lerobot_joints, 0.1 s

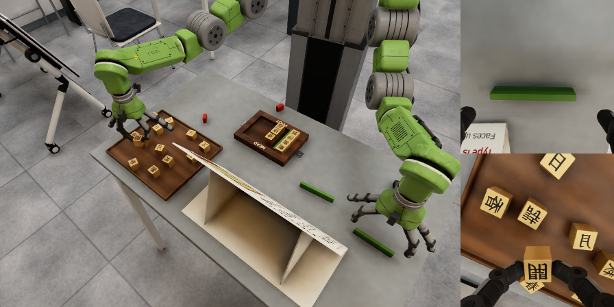R joints 18 20 45 36 136 125 5, 592 -360 83, 1 0 -100, -40 92 0, 126, tips 18 -101 130, 18 104 128, -18 19 148, -18 -19 148. L joints 23 16 27 67 125 141 1, 529 389 62, 0 0 -100, 19 98 0, 126, tips 18 99 131, 18 -103 128, -18 -67 146, -18 68 147. Torso joints 761. Base. Camera 986 283 782, -51 -38 -77, -53 85 -6
{"right_j1.pos": 17.7, "right_j2.pos": 20.2, "right_j3.pos": 45.1, "right_j4.pos": 36.0, "right_j5.pos": 136.0, "right_j6.pos": 125.3, "right_j7.pos": 4.8, "right_grip.pos": 100, "right_thumb_x.pos": 18.4, "right_thumb_y.pos": -100.8, "right_thumb_z.pos": 130.2, "right_index_x.pos": 18.4, "right_index_y.pos": 104.0, "right_index_z.pos": 127.7, "right_middle_x.pos": -18.4, "right_middle_y.pos": 19.2, "right_middle_z.pos": 147.7, "right_ring_x.pos": -18.4, "right_ring_y.pos": -18.8, "right_ring_z.pos": 147.9, "left_j1.pos": 23.3, "left_j2.pos": 15.6, "left_j3.pos": 27.1, "left_j4.pos": 66.8, "left_j5.pos": 125.4, "left_j6.pos": 141.0, "left_j7.pos": 1.0, "left_grip.pos": 100, "left_thumb_x.pos": 18.4, "left_thumb_y.pos": 98.7, "left_thumb_z.pos": 130.9, "left_index_x.pos": 18.4, "left_index_y.pos": -103.5, "left_index_z.pos": 128.2, "left_middle_x.pos": -18.4, "left_middle_y.pos": -67.4, "left_middle_z.pos": 146.5, "left_ring_x.pos": -18.4, "left_ring_y.pos": 67.5, "left_ring_z.pos": 146.7, "t1.pos": 761.5, "forward.pos": 0.0, "left.pos": 0.0, "turn_left.pos": 0.0}

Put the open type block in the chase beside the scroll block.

{"right_j1.pos": 13.8, "right_j2.pos": 8.9, "right_j3.pos": 52.9, "right_j4.pos": 42.7, "right_j5.pos": 132.0, "right_j6.pos": 131.5, "right_j7.pos": 8.9, "right_grip.pos": 100, "right_thumb_x.pos": 18.4, "right_thumb_y.pos": -100.0, "right_thumb_z.pos": 130.7, "right_index_x.pos": 18.4, "right_index_y.pos": 103.8, "right_index_z.pos": 127.9, "right_middle_x.pos": -18.4, "right_middle_y.pos": 12.2, "right_middle_z.pos": 145.4, "right_ring_x.pos": -18.4, "right_ring_y.pos": -11.6, "right_ring_z.pos": 146.1, "left_j1.pos": 23.3, "left_j2.pos": 15.6, "left_j3.pos": 27.1, "left_j4.pos": 66.8, "left_j5.pos": 125.4, "left_j6.pos": 141.0, "left_j7.pos": 1.0, "left_grip.pos": 100, "left_thumb_x.pos": 18.4, "left_thumb_y.pos": 98.9, "left_thumb_z.pos": 131.2, "left_index_x.pos": 18.4, "left_index_y.pos": -103.2, "left_index_z.pos": 128.3, "left_middle_x.pos": -18.4, "left_middle_y.pos": -67.4, "left_middle_z.pos": 146.5, "left_ring_x.pos": -18.4, "left_ring_y.pos": 68.0, "left_ring_z.pos": 146.3, "t1.pos": 761.5, "forward.pos": 0.1, "left.pos": 0.0, "turn_left.pos": 0.0}
